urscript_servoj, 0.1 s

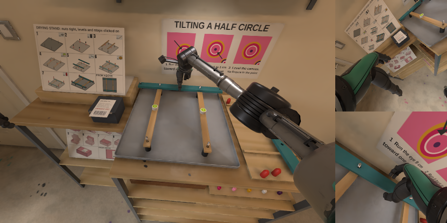R joints 76 20 -56 41 36 -63 38, 735 -265 82, -1 0 -100, 94 -34 -1, 56, tips 15 11 124, 24 82 125, 6 82 125, -10 41 63, -21 39 59. L joints 57 105 -44 130 98 -54 9, 398 323 218, 0 -1 -100, -93 37 0, 96, tips 15 12 123, 21 -106 124, 4 -106 125, -13 -107 122, -28 -104 102. Torso joints 280. Base. Head -15 38. Camera 122 -22 490, 70 -21 -68, -26 -97 2
servoj([1.3284, 0.3562, -0.9715, 0.7159, 0.6260, -1.1073, 0.6698]) # right
rq_move(107) # right
set_thumb([0.015, 0.011, 0.124]) # right
set_index([0.024, 0.082, 0.125]) # right
set_middle([0.006, 0.082, 0.125]) # right
set_ring([-0.010, 0.041, 0.063]) # right
set_little([-0.021, 0.039, 0.059]) # right
servoj([0.9951, 1.8284, -0.7678, 2.2608, 1.7096, -0.9477, 0.1523]) # left
rq_move(0) # left
set_thumb([0.015, 0.012, 0.123]) # left
set_index([0.021, -0.106, 0.124]) # left
set_middle([0.004, -0.106, 0.125]) # left
set_ring([-0.013, -0.107, 0.122]) # left
set_little([-0.028, -0.104, 0.102]) # left
set_torso([0.280])
set_base([0.000, 0.000, 0.0000])
set_head([-0.2632, 0.6634])

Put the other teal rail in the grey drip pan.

servoj([1.3603, 0.3732, -0.9553, 0.7571, 0.6332, -1.1702, 0.6596]) # right
set_index([0.023, 0.082, 0.125]) # right
set_ring([-0.010, 0.041, 0.065]) # right
set_little([-0.021, 0.040, 0.059]) # right
set_head([-0.2651, 0.6622])
